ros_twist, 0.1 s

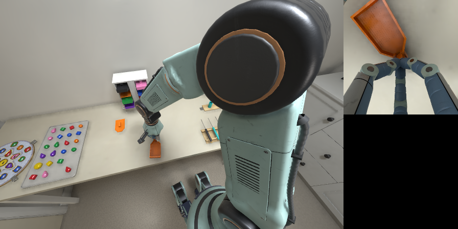R 351 157 43, 1 1 -100, 98 18 1, 0, tips 0 -8 147, 6 3 147, -6 3 147. Base. Camera 48 182 612, 57 -22 -79, -37 -93 0

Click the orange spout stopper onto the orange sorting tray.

twist: {linear: {x: 0.004, y: 0.000, z: -0.046}, angular: {x: 0.00, y: 0.00, z: 0.00}}
gripper: {position: 0.000}
thumb: {thumb_x: 0.000, thumb_y: 0.000, thumb_z: 0.000}
index: {index_x: 0.000, index_y: 0.000, index_z: 0.000}
middle: {middle_x: 0.000, middle_y: 0.000, middle_z: 0.000}
cmd_vel: {linear: {x: 0.000, y: 0.000}, angular: {z: 0.00}}
